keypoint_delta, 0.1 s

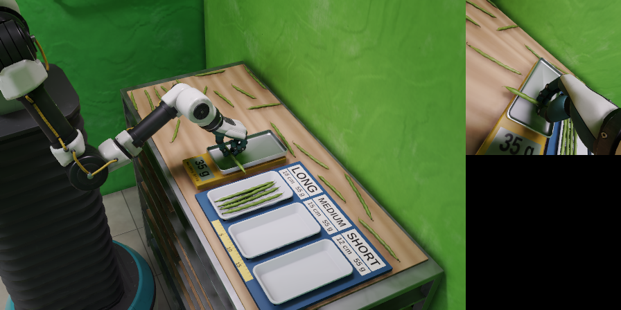R -6 899 1075, 0 100 0, 91 0 42, 8, tips 15 33 125, 24 55 125, 6 56 126, -10 40 66, -21 39 59. Base. Camera 966, 0 65 76, 100 0 0

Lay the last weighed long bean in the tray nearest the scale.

R501489495509500504496500496t500504499i500499500m500500499r500500498l500500499 B500500500
